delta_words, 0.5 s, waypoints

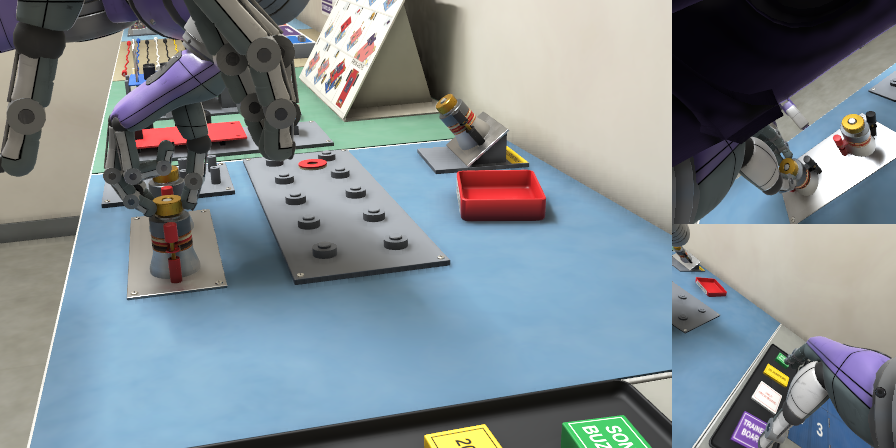R -95 93 381, 0 100 0, 97 0 22, 96, tips 15 -12 123, 21 106 124, 4 106 125, -13 107 122. L -169 232 723, 0 100 0, 98 0 17, 21, tips 15 -27 125, 24 -63 126, 6 -63 126, -10 -40 66. Base. Camera 302, -1 34 94, 100 4 0

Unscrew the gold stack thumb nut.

R right 0 tipaway 0 L away 1 ccw 18 close 17t503475491i498510496m499509495r500500495 B500500500
